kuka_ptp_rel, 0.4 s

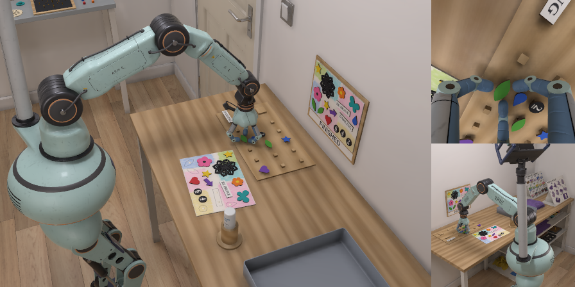R joints 17 57 76 3 42 -1, 567 -179 814, 0 0 -100, 95 -31 0, 35, tips 0 -26 133, 22 13 132, -22 13 133. Torso joints 308. Base. Camera -369 -1191 1968, 47 60 -65, 78 -62 -1

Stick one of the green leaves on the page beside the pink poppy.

GRIP(20.7)
SET_thumb({thumb_x 0.0, thumb_y 5.8, thumb_z 0.0})
SET_index({index_x -3.9, index_y -1.9, index_z 0.0})
SET_middle({middle_x 3.9, middle_y -2.6, middle_z 0.1})
